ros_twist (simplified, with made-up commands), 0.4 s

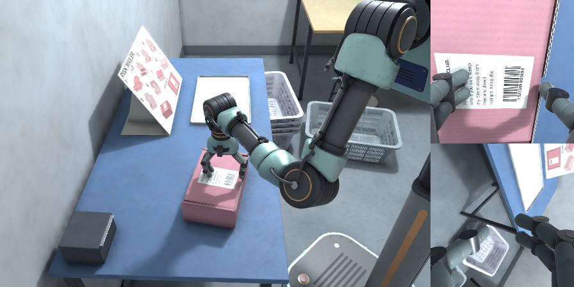R 401 -229 188, 72 26 -64, 61 22 77, 30, tips 0 -24 146, 12 23 147, -12 23 147. L 362 356 99, -4 -3 -100, -83 -55 5, 81, tips 0 52 145, 12 -46 147, -12 -46 147. Base. Camera -208 881 877, 58 -50 -65, -67 -74 -2

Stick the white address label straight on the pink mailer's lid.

right_twist: {linear: {x: 0.000, y: 0.000, z: 0.000}, angular: {x: 0.00, y: 0.00, z: 0.00}}
right_gripper: {position: 0.030}
right_thumb: {thumb_x: 0.000, thumb_y: 0.000, thumb_z: 0.000}
right_index: {index_x: 0.000, index_y: 0.000, index_z: 0.000}
right_middle: {middle_x: 0.000, middle_y: 0.000, middle_z: 0.000}
left_twist: {linear: {x: -0.012, y: -0.007, z: 0.001}, angular: {x: 0.00, y: 0.00, z: 0.00}}
left_gripper: {position: 0.082}
left_thumb: {thumb_x: 0.000, thumb_y: -0.019, thumb_z: 0.002}
left_index: {index_x: 0.000, index_y: 0.010, index_z: 0.002}
left_middle: {middle_x: 0.000, middle_y: -0.004, middle_z: -0.001}
cmd_vel: {linear: {x: 0.000, y: 0.000}, angular: {z: 0.000}}
